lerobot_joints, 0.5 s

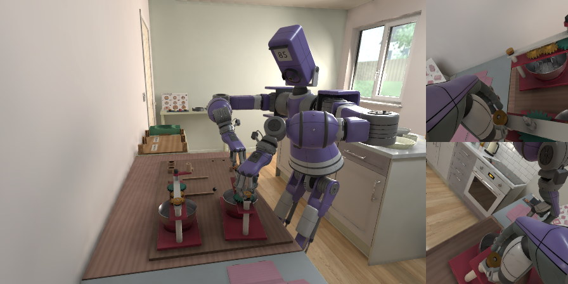R joints 109 21 -94 91 107 -52 -29, 447 87 181, 0 0 -100, -6 100 0, 29, tips 15 25 124, 24 68 125, 6 68 125, -10 40 64. L joints 108 65 -94 109 55 -69 67, 531 301 181, 0 0 -100, -96 -28 0, 28, tips 15 -25 124, 24 -68 125, 7 -68 125, -10 -41 65. Torso joints 488. Base. Camera 913 870 542, -40 -88 -28, -91 41 0
{"right_j1.pos": 108.8, "right_j2.pos": 20.8, "right_j3.pos": -94.5, "right_j4.pos": 91.4, "right_j5.pos": 107.2, "right_j6.pos": -52.4, "right_j7.pos": -29.1, "right_grip.pos": 30, "right_thumb_x.pos": 14.6, "right_thumb_y.pos": 24.7, "right_thumb_z.pos": 124.2, "right_index_x.pos": 23.8, "right_index_y.pos": 68.4, "right_index_z.pos": 125.4, "right_middle_x.pos": 6.0, "right_middle_y.pos": 68.2, "right_middle_z.pos": 125.1, "right_ring_x.pos": -9.8, "right_ring_y.pos": 40.0, "right_ring_z.pos": 63.7, "left_j1.pos": 107.9, "left_j2.pos": 65.4, "left_j3.pos": -93.6, "left_j4.pos": 109.0, "left_j5.pos": 54.8, "left_j6.pos": -69.3, "left_j7.pos": 67.1, "left_grip.pos": 29, "left_thumb_x.pos": 14.8, "left_thumb_y.pos": -25.1, "left_thumb_z.pos": 124.3, "left_index_x.pos": 23.9, "left_index_y.pos": -68.3, "left_index_z.pos": 125.0, "left_middle_x.pos": 6.6, "left_middle_y.pos": -68.4, "left_middle_z.pos": 125.2, "left_ring_x.pos": -9.8, "left_ring_y.pos": -40.7, "left_ring_z.pos": 64.8, "t1.pos": 487.7, "forward.pos": 0.0, "left.pos": 0.0, "turn_left.pos": 0.0}

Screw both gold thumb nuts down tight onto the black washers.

{"right_j1.pos": 104.8, "right_j2.pos": -1.4, "right_j3.pos": -87.5, "right_j4.pos": 52.5, "right_j5.pos": 121.8, "right_j6.pos": -97.0, "right_j7.pos": -99.5, "right_grip.pos": 28, "right_thumb_x.pos": 14.8, "right_thumb_y.pos": 25.7, "right_thumb_z.pos": 124.2, "right_index_x.pos": 23.8, "right_index_y.pos": 66.4, "right_index_z.pos": 125.4, "right_middle_x.pos": 6.0, "right_middle_y.pos": 67.9, "right_middle_z.pos": 125.1, "right_ring_x.pos": -9.9, "right_ring_y.pos": 40.0, "right_ring_z.pos": 65.7, "left_j1.pos": 107.4, "left_j2.pos": 45.5, "left_j3.pos": -92.2, "left_j4.pos": 93.2, "left_j5.pos": 58.2, "left_j6.pos": -108.2, "left_j7.pos": 121.3, "left_grip.pos": 28, "left_thumb_x.pos": 14.8, "left_thumb_y.pos": -26.1, "left_thumb_z.pos": 124.3, "left_index_x.pos": 23.9, "left_index_y.pos": -68.4, "left_index_z.pos": 124.9, "left_middle_x.pos": 6.6, "left_middle_y.pos": -66.4, "left_middle_z.pos": 125.2, "left_ring_x.pos": -9.8, "left_ring_y.pos": -40.4, "left_ring_z.pos": 66.3, "t1.pos": 486.7, "forward.pos": -0.1, "left.pos": 0.0, "turn_left.pos": 0.0}
